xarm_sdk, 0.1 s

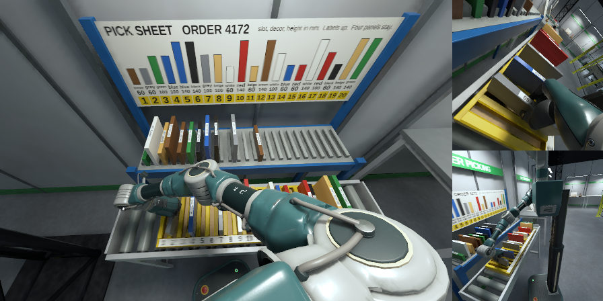R 436 64 840, -3 -4 -100, -39 -92 5, 3, tips 17 34 124, 15 60 126, 6 45 62, -10 43 56, -22 42 50. Base. Head -26 52. Camera 120 -34 1578, 55 -27 -79, -44 -90 0
arm.set_servo_cartesian([436.2, 64.4, 839.8, 177.3, 0.5, -23.0])
arm.set_gripper_position(29)
arm.move_thumb(17.2, 34.4, 123.6)
arm.move_index(15.5, 60.2, 125.6)
arm.move_middle(6.1, 45.2, 61.7)
arm.move_ring(-10.2, 43.4, 55.8)
arm.move_little(-21.8, 41.7, 50.5)
base.move(0.0, 0.0, 0.0)
head.move(-26.1, 52.1)

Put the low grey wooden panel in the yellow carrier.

arm.set_servo_cartesian([430.3, 65.5, 830.3, 177.5, -0.1, -23.1])
arm.set_gripper_position(0)
arm.move_thumb(19.4, 70.4, 105.6)
arm.move_index(23.3, 22.2, 104.3)
arm.move_middle(6.1, 45.0, 62.1)
arm.move_ring(-10.5, 42.9, 56.0)
arm.move_little(-21.4, 41.7, 50.5)
base.move(-0.1, 0.0, 0.0)
head.move(-25.9, 52.0)
